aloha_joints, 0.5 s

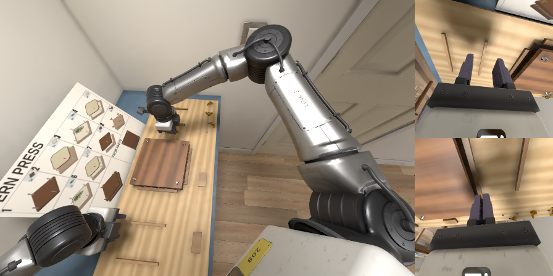R joints 103 27 -117 95 100 -68 18, 545 -125 104, -1 0 -100, 71 -70 0, 3. L joints 93 52 -103 135 84 -81 129, 363 193 113, 0 0 -100, 71 -71 0, 40. Torso joints 294. Base. Camera 209 -42 605, 36 -31 -88, -65 -76 0
[1.619, 0.900, -1.790, 2.355, 1.466, -1.422, 2.246, 0.43, 1.790, 0.477, -2.047, 1.656, 1.751, -1.192, 0.306, 0.03, 0.294, 0.000, 0.000, 0.000]

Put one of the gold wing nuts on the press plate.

[1.618, 0.898, -1.789, 2.356, 1.465, -1.420, 2.248, 0.43, 1.737, 0.191, -1.969, 1.307, 1.836, -1.268, 0.251, 0.00, 0.294, 0.000, 0.000, 0.000]
